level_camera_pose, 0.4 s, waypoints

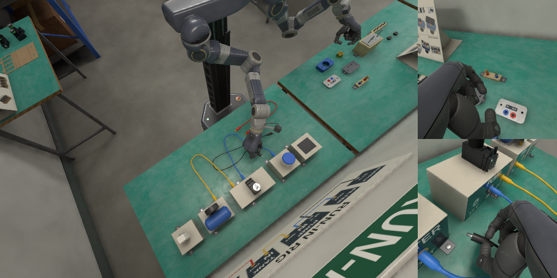R 144 945 293, 28 94 -22, -65 1 -76, 2, tips 18 34 107, 18 56 109, 6 45 63, -10 43 56, -22 42 51. L 605 775 803, -8 93 -36, -98 0 20, 14, tips 17 -26 107, 17 -67 108, 6 -43 74, -10 -40 66, -22 -39 59. Base. Camera 1004, -10 92 38, 99 11 0
R536736323528594478435501424002t500500500i500500500m500500500r500500500l500500500 L651694451492593464402500520014t500500500i500500500m500500500r500500500l500500500 B500500500

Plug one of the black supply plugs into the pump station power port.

R525739316518594471414501450000t500510495i502491494r500499500l501500500 Li499500501
